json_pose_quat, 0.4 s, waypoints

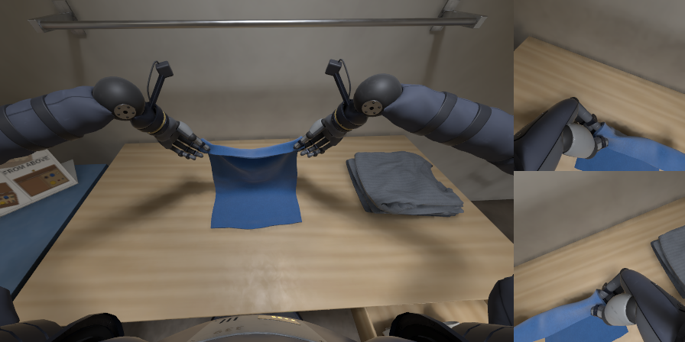R 519 -124 1058, -3 71 -70, 71 -48 -52, 0, tips 15 40 125, 20 54 126, 4 49 125, -12 47 122, -28 49 109. L 512 153 1058, 1 -71 -70, -69 -52 51, 0, tips 14 -37 125, 21 -50 125, 5 -48 125, -12 -47 122, -28 -49 109. Base. Head 0 49. Camera 128 0 1388, 66 0 -75, 0 -100 0
{"right": {"position": [0.519, -0.124, 1.058], "rotation": [0.362, -0.848, -0.362, -0.135], "gripper": 0.000, "thumb": [0.015, 0.040, 0.125], "index": [0.020, 0.054, 0.126], "middle": [0.004, 0.049, 0.125], "ring": [-0.012, 0.047, 0.122], "little": [-0.028, 0.049, 0.109]}, "left": {"position": [0.512, 0.153, 1.058], "rotation": [0.357, 0.858, -0.339, 0.145], "gripper": 0.000, "thumb": [0.014, -0.037, 0.125], "index": [0.021, -0.050, 0.125], "middle": [0.005, -0.048, 0.125], "ring": [-0.012, -0.047, 0.122], "little": [-0.028, -0.049, 0.109]}, "base": [0.000, 0.000, 0.000], "head": [-0.001, 0.852]}

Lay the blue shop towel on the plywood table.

{"right": {"position": [0.609, -0.121, 0.977], "rotation": [0.366, -0.853, -0.354, -0.118], "thumb": [0.020, 0.076, 0.107], "index": [0.019, 0.033, 0.117], "middle": [0.005, 0.040, 0.120], "ring": [-0.013, 0.047, 0.122]}, "left": {"position": [0.601, 0.155, 0.976], "rotation": [0.364, 0.861, -0.331, 0.128], "thumb": [0.019, -0.074, 0.108], "index": [0.019, -0.029, 0.116], "middle": [0.005, -0.038, 0.120]}}
